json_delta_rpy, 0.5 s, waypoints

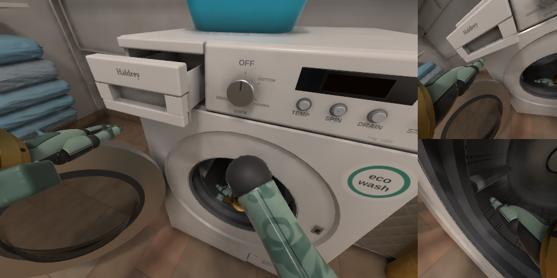R 432 -191 318, 10 50 -86, 85 -50 -19, 23, tips 47 87 62, 22 118 85, 3 129 85. L 348 51 687, 11 -29 -95, -98 15 -16, 25, tips 47 -87 62, 22 -120 81, 3 -129 86. Head -22 37. Camera 134 -32 882, 74 -29 -60, -37 -93 0

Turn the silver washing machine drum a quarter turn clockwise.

{"right": {"position": {"x": 77.3, "y": -44.1, "z": -66.2}, "rotation": {"roll": -7.5, "pitch": -6.6, "yaw": 6.2}, "index": {"index_x": 0.7, "index_y": 1.8, "index_z": -2.9}, "middle": {"middle_x": 0.0, "middle_y": -0.1, "middle_z": 0.5}}, "left": {"position": {"x": -0.1, "y": -0.1, "z": 0.0}, "thumb": {"thumb_x": 1.1, "thumb_y": 0.1, "thumb_z": 0.3}, "index": {"index_x": 0.0, "index_y": -0.7, "index_z": -0.2}, "middle": {"middle_x": 0.0, "middle_y": 0.0, "middle_z": 0.1}}}
